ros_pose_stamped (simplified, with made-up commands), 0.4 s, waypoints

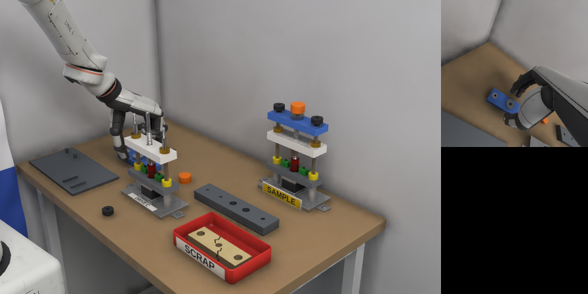R 653 272 42, 0 -1 -100, 99 -11 0, 58, tips 22 27 177, 34 106 178, 9 106 178, -14 57 94, -30 55 84. Base. Camera -166 -754 651, 67 61 -42, 66 -75 -1
pose: {position: {x: 0.6528, y: 0.2724, z: 0.0419}, orientation: {x: 0.744, y: 0.668, z: -0.004, w: 0.000}}
gripper: {position: 0.0583}
thumb: {thumb_x: 0.0217, thumb_y: 0.0265, thumb_z: 0.1766}
index: {index_x: 0.0338, index_y: 0.1062, index_z: 0.1782}
middle: {middle_x: 0.0087, middle_y: 0.1059, middle_z: 0.1779}
ring: {ring_x: -0.0141, ring_y: 0.0573, ring_z: 0.0937}
little: {little_x: -0.0301, little_y: 0.0554, little_z: 0.0844}
base: {forward: 0.0000, left: 0.0000, turn_left: 0.000}

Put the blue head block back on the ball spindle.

pose: {position: {x: 0.6527, y: 0.2722, z: 0.0210}, orientation: {x: 0.746, y: 0.666, z: -0.001, w: -0.001}}
gripper: {position: 0.0588}
thumb: {thumb_x: 0.0217, thumb_y: 0.0266, thumb_z: 0.1766}
index: {index_x: 0.0339, index_y: 0.1061, index_z: 0.1781}
middle: {middle_x: 0.0087, middle_y: 0.1068, middle_z: 0.1779}
ring: {ring_x: -0.0142, ring_y: 0.0574, ring_z: 0.0937}
little: {little_x: -0.0298, little_y: 0.0555, little_z: 0.0839}
base: {forward: -0.0005, left: 0.0002, turn_left: 0.000}
